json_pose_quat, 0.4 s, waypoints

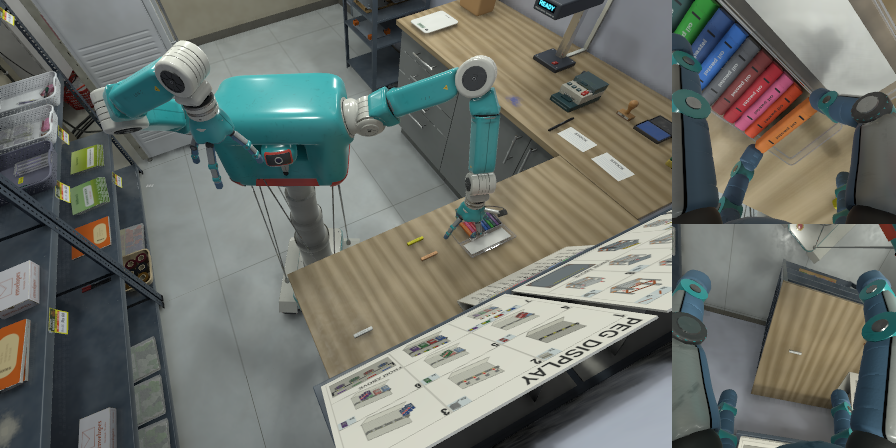R 353 -24 502, 0 0 -100, 0 100 0, 126, tips 0 -73 123, 72 0 123, 0 72 123, -72 0 123. L 216 613 29, 7 3 -100, 88 47 8, 56, tips 0 35 123, 84 0 118, 0 -35 123, -79 0 120. Base. Camera 873 300 1027, -55 -11 -83, -7 99 -8
{"right": {"position": [0.353, -0.024, 0.502], "rotation": [0.001, 0.000, -1.000, -0.001], "gripper": 0.126, "thumb": [0.000, -0.073, 0.123], "index": [0.072, 0.000, 0.123], "middle": [0.000, 0.072, 0.123], "ring": [-0.072, 0.000, 0.123]}, "left": {"position": [0.216, 0.613, 0.029], "rotation": [0.023, 0.512, 0.858, 0.032], "gripper": 0.056, "thumb": [0.000, 0.035, 0.123], "index": [0.084, 0.000, 0.118], "middle": [0.000, -0.035, 0.123], "ring": [-0.079, 0.000, 0.120]}, "base": [0.000, 0.000, 0.000]}

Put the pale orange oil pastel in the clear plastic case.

{"left": {"position": [0.214, 0.614, 0.023], "rotation": [0.011, 0.513, 0.858, 0.018], "gripper": 0.041, "thumb": [0.000, 0.028, 0.121], "index": [0.086, 0.000, 0.117], "middle": [0.000, -0.027, 0.121], "ring": [-0.080, 0.000, 0.120]}}
